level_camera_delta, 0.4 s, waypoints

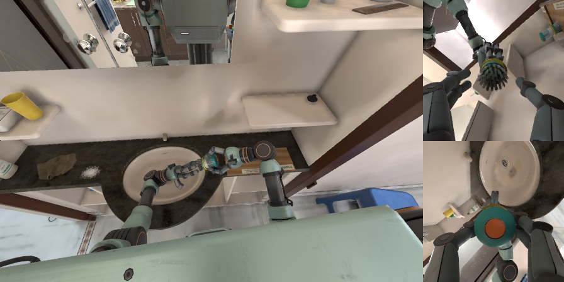R -7 574 296, -85 51 9, 37 71 -60, 36, tips 0 -26 145, 12 27 146, -12 27 147. L -62 598 292, 92 -38 14, 17 67 73, 79, tips 0 48 145, 12 -47 146, -12 -47 146. Base. Camera 1604, 0 82 58, 100 0 0

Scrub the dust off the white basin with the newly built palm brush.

R524504506520485489485t500524491i500482494m500481494 L456514494495494519501t500500500i500500500m500500500 B500500500
